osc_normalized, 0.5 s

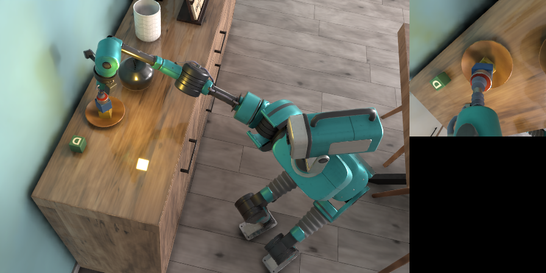R 549 -547 926, 22 -14 -96, -91 -38 -15, 40. Camera 763 263 1898, -36 -43 -83, -84 54 8

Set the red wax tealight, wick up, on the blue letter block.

[-0.254, 0.199, 0.378, -0.069, -0.057, -0.026, -1.00]
